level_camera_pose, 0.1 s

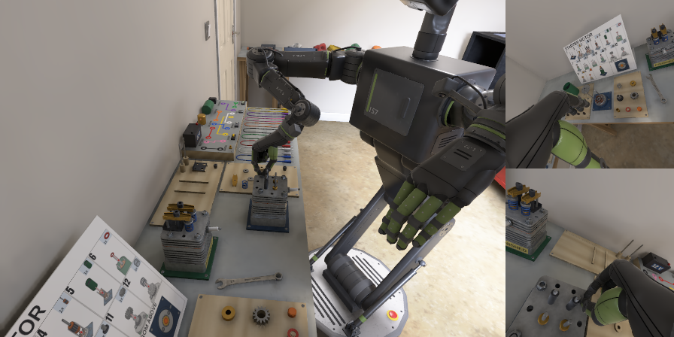R 41 517 742, -6 98 -18, -97 -2 22, 0, tips 16 41 122, 16 55 124, 7 45 63, -10 42 57, -22 41 51. L 260 313 329, 0 100 0, 90 0 43, 96, tips 15 12 123, 21 -106 124, 4 -106 125, -13 -107 122, -28 -104 102. Base. Camera 652, 1 56 83, 100 -2 0
R510629436494598482403498522000t500500500i500500500m500500500r500500500l500500500 L565578332500600500590500543096t500500500i500500500m500500500r500500500l500500500 B500500500

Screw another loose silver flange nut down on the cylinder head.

R511630435490598485414499551000t500502499i501498499m500500501r500501501l500500501
